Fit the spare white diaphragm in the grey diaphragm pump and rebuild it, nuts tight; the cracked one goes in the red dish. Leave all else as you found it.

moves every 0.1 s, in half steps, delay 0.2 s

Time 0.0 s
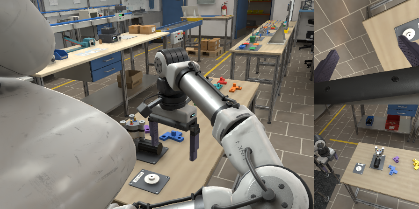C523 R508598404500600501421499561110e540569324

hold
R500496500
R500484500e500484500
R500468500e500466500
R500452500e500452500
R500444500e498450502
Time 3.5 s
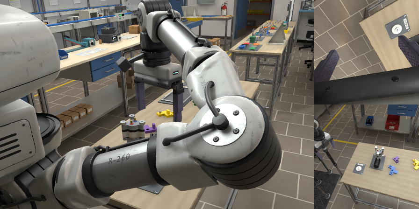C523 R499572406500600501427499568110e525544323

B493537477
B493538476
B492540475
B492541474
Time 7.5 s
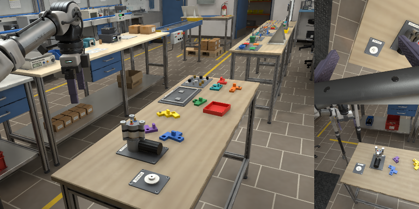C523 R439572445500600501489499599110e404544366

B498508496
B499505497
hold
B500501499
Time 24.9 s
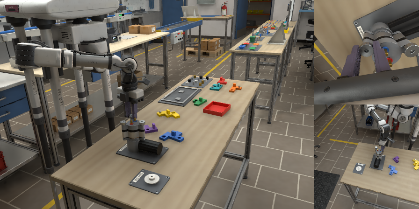C523 R470625515500600500579500439024e382552498

R502500500500374500500e496532492
R500500500502372500500
R500500500502372500500
R500500500502372500500e500530494
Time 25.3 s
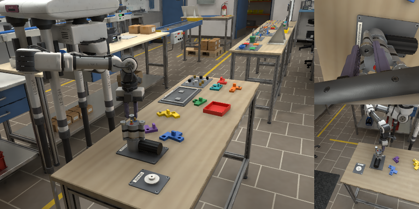C523 R470625515500600500600500500024e382556497

R500500500500372500500
R500500500500372500500
R500500500502372500500e502528496
R500500500502372502500
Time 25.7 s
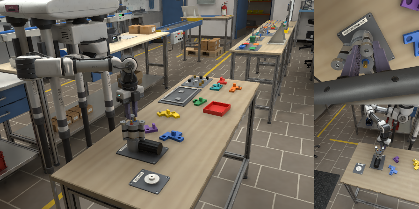C523 R470625515500600500562500578024e381562496

R500500500500372502500
R500500498500372500500e502520498
R500500498502372500500
R500500498502372500500
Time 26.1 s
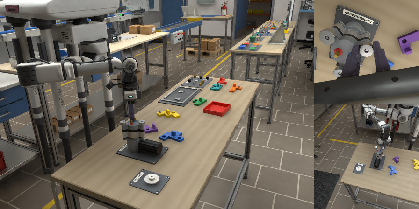C523 R470625515500600500478500597024e382568494

R500500498500372500500e504524498
R500500498500372500500
R500500498500372500500
R500500498500372502500e506514498
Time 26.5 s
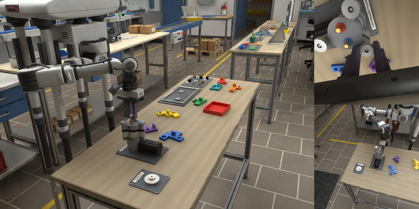C523 R470625515500600500410500543024e382573494

R500500498500372502500
R500500498500374500500e502512500
R500500498502374500500
R500500498500372500500
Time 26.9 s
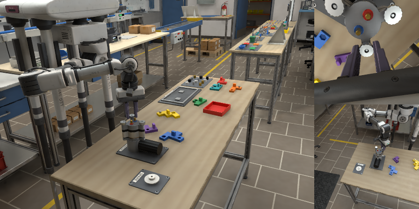C523 R470625515500600500410500456024e383577494

R500500498500372500500e502518500
R500500498500380500510
R500500498500422500507
R500500498500468500500
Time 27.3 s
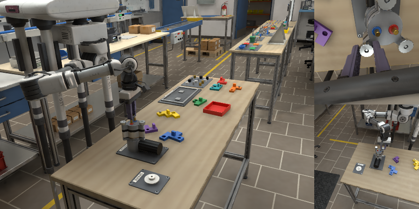C523 R470625515500600500477500403024e383581494

hold
hold
hold
R500500502500508500500
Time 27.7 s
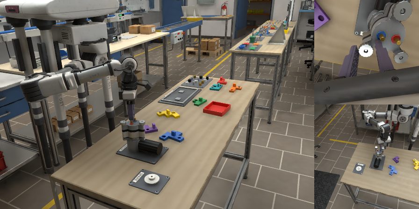C523 R470625515500600500501500400031e383582494

R500500502500550500500e500488500
R500500500500596500500
R500500500500622500500e496482500
R500500500500626500500
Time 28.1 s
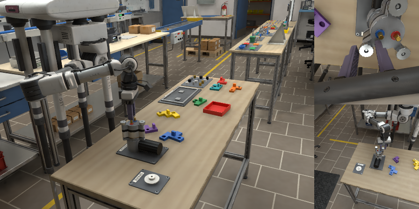C523 R470625515500600500479500402031e383582493

R500498500498628500500e498478500
R500500500498628500500
R500500500498628500500e498478500
R500500500500628498500e496476504
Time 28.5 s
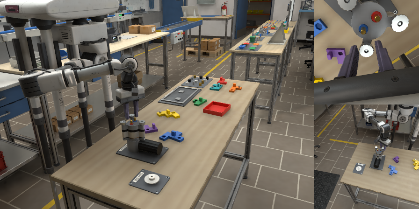C523 R470625515500600500411500455031e383578494

R500500500498628498500
R500502500500628500500
R502498500500628500500e502474502
R500500500500628500500
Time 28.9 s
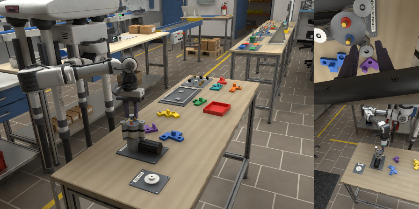C523 R470625515500600500409500542031e382574494

R500498500498628500500
R500498500498628500500e498474502
R500500500500628500500
R500502500500628498500e498472506
